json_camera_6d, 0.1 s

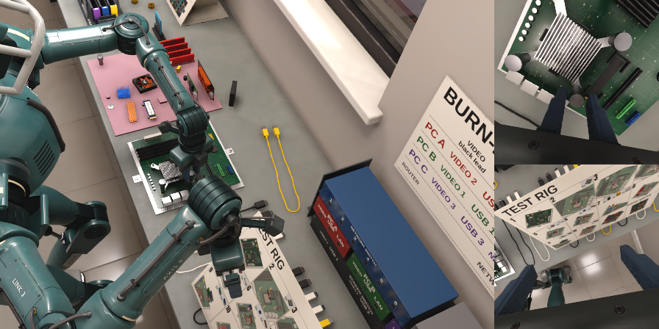R -33 171 878, 7 56 82, 22 80 -56, 110. L -152 21 1342, -10 59 80, 69 -53 48, 26. Base. Camera 1170, 11 -59 -80
{"right": {"position": [-0.033, 0.171, 0.878], "rotation": [0.973, -0.217, 0.071, 0.219, 0.798, -0.561], "gripper": 0.110}, "left": {"position": [-0.152, 0.021, 1.342], "rotation": [-0.713, -0.605, 0.353, 0.693, -0.535, 0.483], "gripper": 0.026}, "base": [0.000, 0.000, 0.000]}

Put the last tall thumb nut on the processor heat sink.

{"right": {"position": [-0.033, 0.171, 0.878], "rotation": [0.974, -0.217, 0.071, 0.219, 0.798, -0.561], "gripper": 0.110}, "left": {"position": [-0.156, 0.003, 1.334], "rotation": [-0.731, -0.591, 0.340, 0.674, -0.550, 0.492], "gripper": 0.026}, "base": [0.000, 0.000, 0.000]}
